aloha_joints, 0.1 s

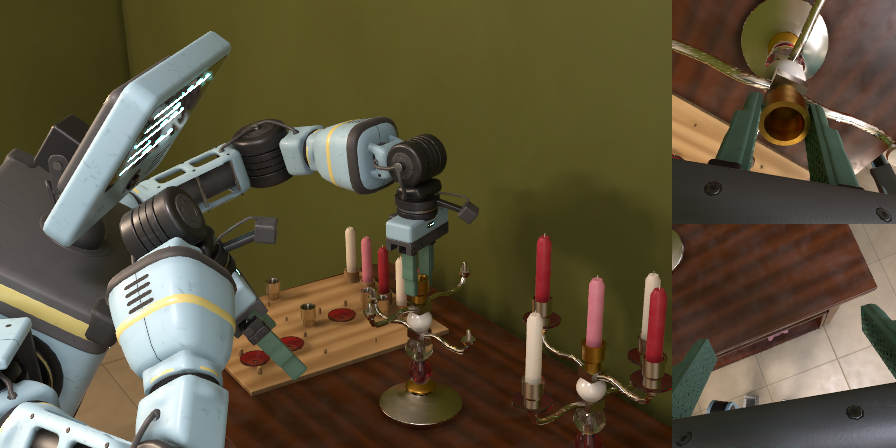R joints 124 46 -43 136 -87 110 -114, 401 -179 355, 54 20 -82, 34 -94 0, 110. L joints 138 36 -97 78 -77 96 5, 597 241 231, 0 1 -100, -60 -80 0, 32. Torso joints 350. Base. Camera 493 -1256 928, -2 93 -37, 100 0 -4
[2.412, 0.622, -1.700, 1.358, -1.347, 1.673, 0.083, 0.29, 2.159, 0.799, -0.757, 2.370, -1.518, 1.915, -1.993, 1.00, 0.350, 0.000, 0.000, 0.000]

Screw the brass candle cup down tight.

[2.387, 0.623, -1.660, 1.355, -1.371, 1.696, -0.376, 0.20, 2.158, 0.800, -0.757, 2.371, -1.517, 1.915, -1.993, 1.00, 0.351, 0.000, 0.000, 0.000]
